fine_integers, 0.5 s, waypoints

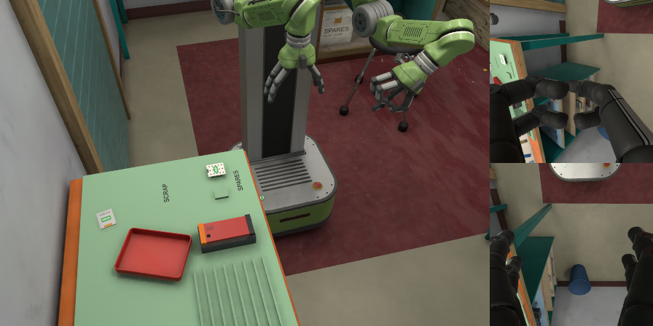R 324 -94 951, 0 0 -100, 0 100 0, 126, tips 18 -74 147, 18 74 147, -18 74 147, -18 -74 147. L 424 111 927, -6 -64 -77, 6 76 -64, 0, tips 0 1 147, 18 -11 108, -18 -11 109, -18 11 109. Base. Camera 1203 -448 1664, -66 16 -73, 25 97 -2
32368,-9413,95132,4,31406,34,12610,1843,-7384,14667,1842,7367,14672,-1842,7367,14673,-1842,-7366,14673,42401,11106,92656,-1222,-29211,10602,0,-11,57,14725,1842,-1120,10806,-1842,-1127,10860,-1842,1124,10855,0,0,0

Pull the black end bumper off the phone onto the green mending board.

32487,-9347,95089,3,31419,16,12610,1843,-7381,14669,1842,7362,14675,-1842,7362,14675,-1842,-7362,14675,42522,11169,92595,-1216,-29196,10605,0,-5,43,14722,1842,-1107,10790,-1842,-1136,10852,-1842,1134,10847,8826,7931,-2253
